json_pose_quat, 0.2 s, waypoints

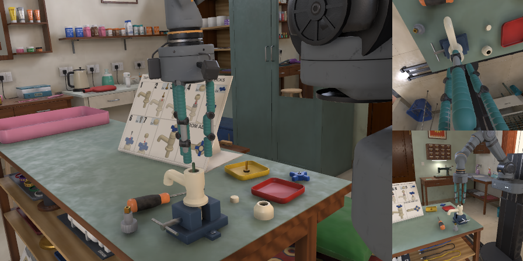R 529 24 165, 0 0 -100, 48 -88 0, 42. Base. Camera 24 435 365, 75 -62 -24, -65 -76 -6
{"arm": {"position": [0.529, 0.024, 0.165], "rotation": [0.001, 0.969, 0.246, -0.002], "gripper": 0.042}, "base": [0.000, 0.000, 0.000]}

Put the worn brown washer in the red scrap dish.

{"arm": {"position": [0.530, 0.024, 0.150], "rotation": [0.001, 0.969, 0.245, -0.002], "gripper": 0.016}}
